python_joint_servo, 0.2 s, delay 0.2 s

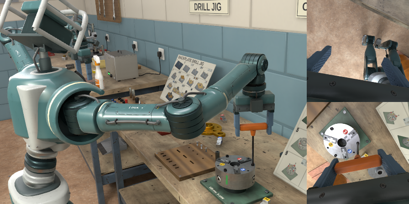R joints 97 62 -82 75 -91 104 138, 501 -447 213, 1 0 -100, 82 -57 1, 83. L joints 16 122 13 127 -47 92 -142, 270 318 312, 0 0 -100, 0 -100 0, 110. Torso joints 399. Base. Camera -233 -1080 628, 50 81 -31, 84 -54 -7
right.servo_j([1.694, 1.083, -1.434, 1.313, -1.584, 1.811, 2.414])
right.gripper.move(0.083)
left.servo_j([0.275, 2.133, 0.228, 2.222, -0.822, 1.614, -2.485])
left.gripper.move(0.110)
torso.move(0.399)
base.move(0.000, 0.000, 0.000)

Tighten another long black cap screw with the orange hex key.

right.servo_j([1.691, 1.081, -1.417, 1.312, -1.586, 1.823, 1.904])
right.gripper.move(0.073)
left.servo_j([0.276, 2.133, 0.227, 2.222, -0.822, 1.614, -2.485])
